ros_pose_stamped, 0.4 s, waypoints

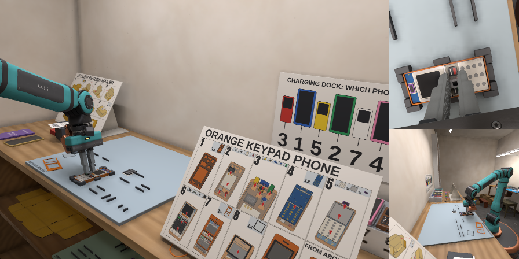R 468 90 47, -2 -25 -97, -100 6 0, 11. Base. Camera -113 -776 496, 77 57 -28, 61 -79 5
pose: {position: {x: 0.4675, y: 0.0904, z: 0.0474}, orientation: {x: 0.680, y: -0.723, z: 0.085, w: 0.090}}
gripper: {position: 0.0114}
base: {forward: 0.0000, left: 0.0000, turn_left: 0.000}

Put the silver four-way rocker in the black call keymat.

pose: {position: {x: 0.4665, y: 0.0911, z: 0.0390}, orientation: {x: 0.680, y: -0.723, z: 0.084, w: 0.091}}
gripper: {position: 0.0086}
base: {forward: 0.0001, left: 0.0000, turn_left: 0.000}
